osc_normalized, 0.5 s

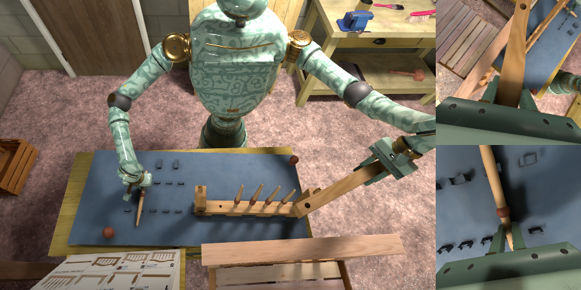R 466 -425 39, -5 1 -100, -8 -100 0, 14. L 611 328 413, 15 -39 -91, -93 -36 0, 37. Base. Camera 859 -162 1064, -50 7 -86, 7 100 4

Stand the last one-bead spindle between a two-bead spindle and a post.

[0.007, 0.021, 0.117, 0.013, -0.093, 0.018, 1.00, 0.000, 0.000, 0.000, 0.000, 0.000, 0.000, 1.00, 0.000, 0.000, 0.000]
